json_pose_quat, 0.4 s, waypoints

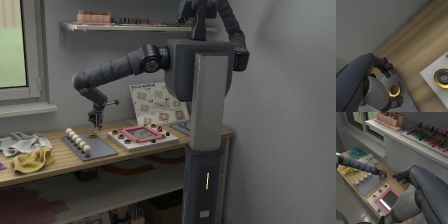R 288 -28 1459, -33 38 -87, 76 65 0, 96, tips 15 -12 123, 21 106 124, 4 106 125, -13 107 122, -28 104 102. L 509 413 832, 0 0 -100, -98 -18 0, 47, tips 15 -15 124, 24 -78 125, 6 -78 125, -10 -40 66, -21 -39 60. Base. Camera -1414 618 1503, 91 -30 -28, -30 -95 5
{"right": {"position": [0.288, -0.028, 1.459], "rotation": [0.234, -0.403, -0.878, -0.107], "gripper": 0.096, "thumb": [0.015, -0.012, 0.123], "index": [0.021, 0.106, 0.124], "middle": [0.004, 0.106, 0.125], "ring": [-0.013, 0.107, 0.122], "little": [-0.028, 0.104, 0.102]}, "left": {"position": [0.509, 0.413, 0.832], "rotation": [0.001, 0.768, -0.640, 0.000], "gripper": 0.047, "thumb": [0.015, -0.015, 0.124], "index": [0.024, -0.078, 0.125], "middle": [0.006, -0.078, 0.125], "ring": [-0.010, -0.040, 0.066], "little": [-0.021, -0.039, 0.060]}, "base": [0.000, 0.000, 0.000]}

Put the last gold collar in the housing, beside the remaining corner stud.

{"left": {"position": [0.510, 0.445, 0.807], "rotation": [0.000, 0.768, -0.640, 0.000], "thumb": [0.015, -0.016, 0.124]}}
